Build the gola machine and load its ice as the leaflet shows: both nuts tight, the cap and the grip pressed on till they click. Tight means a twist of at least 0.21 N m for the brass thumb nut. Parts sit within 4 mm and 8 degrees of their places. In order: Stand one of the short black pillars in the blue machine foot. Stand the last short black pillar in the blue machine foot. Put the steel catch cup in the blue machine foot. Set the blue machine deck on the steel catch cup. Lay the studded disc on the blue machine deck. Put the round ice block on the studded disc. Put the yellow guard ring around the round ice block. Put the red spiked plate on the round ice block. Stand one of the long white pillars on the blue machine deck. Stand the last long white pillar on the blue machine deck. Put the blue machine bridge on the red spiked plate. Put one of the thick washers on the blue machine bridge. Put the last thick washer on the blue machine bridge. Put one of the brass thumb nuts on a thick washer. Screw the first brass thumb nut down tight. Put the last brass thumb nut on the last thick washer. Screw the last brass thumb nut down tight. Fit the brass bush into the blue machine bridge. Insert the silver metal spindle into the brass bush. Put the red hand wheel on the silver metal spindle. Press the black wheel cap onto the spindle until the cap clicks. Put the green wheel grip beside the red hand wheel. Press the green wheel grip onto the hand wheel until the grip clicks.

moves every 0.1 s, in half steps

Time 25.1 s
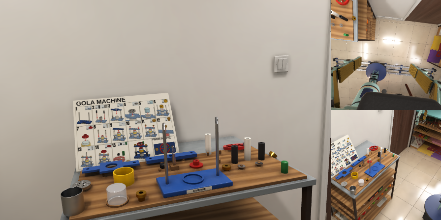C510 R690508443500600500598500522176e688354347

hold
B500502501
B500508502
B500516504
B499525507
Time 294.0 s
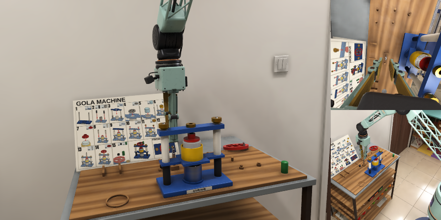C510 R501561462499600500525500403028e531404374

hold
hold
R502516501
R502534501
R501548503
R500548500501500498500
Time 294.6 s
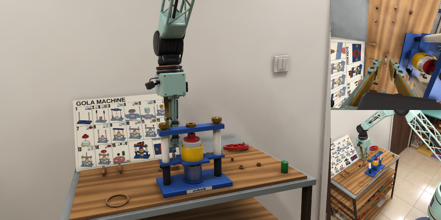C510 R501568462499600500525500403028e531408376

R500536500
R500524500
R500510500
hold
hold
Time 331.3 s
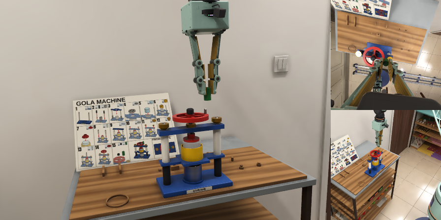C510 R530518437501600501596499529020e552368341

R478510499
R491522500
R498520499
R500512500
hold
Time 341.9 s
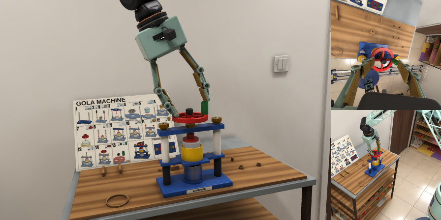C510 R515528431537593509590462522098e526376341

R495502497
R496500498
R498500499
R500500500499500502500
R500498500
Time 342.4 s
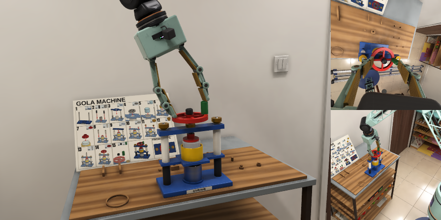C510 R514528430536593509590463522098e526376341

R500496500
hold
R502498501
R502498501
hold
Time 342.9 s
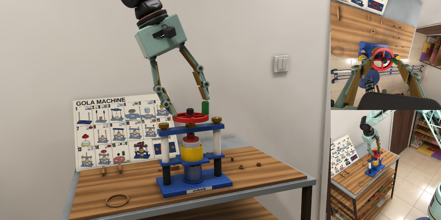C510 R514527431536593509590463522098e526375341

R500496500
R500494500
R500490500
R500484500
R500474500499500502500
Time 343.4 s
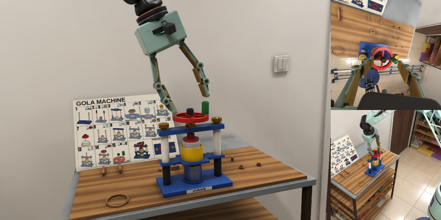C510 R514524430536593509590463523098e527374340

R498458504498500512500
R498446508494500524500
R503446515490500535500
R500454525487500541500
R501468528489500537500
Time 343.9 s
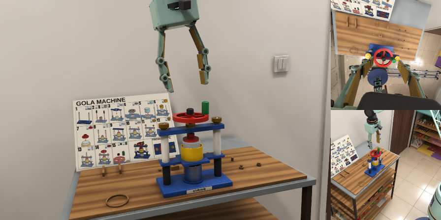C510 R514512434511599503596488524098e539368336

R499476527493500530500
R498484520497500519500
R501490514
hold
R501498503
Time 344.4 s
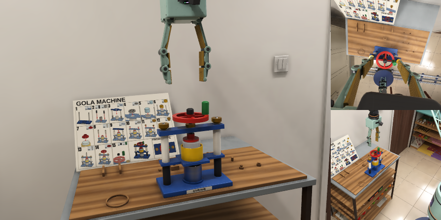C510 R514509438500600500597500525098e545368339

hold
R499500502
hold
hold
R500500500499500502500
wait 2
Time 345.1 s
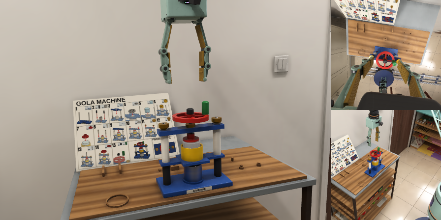C510 R514509438500600500597500525098e545368339

hold
hold
hold
hold
hold
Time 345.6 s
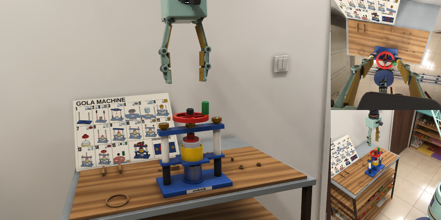C510 R514509438500600500597500525098e545368339

hold
hold
hold
hold
hold
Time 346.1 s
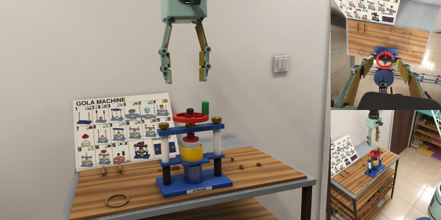C510 R514509438500600500597500525098e545368339

done
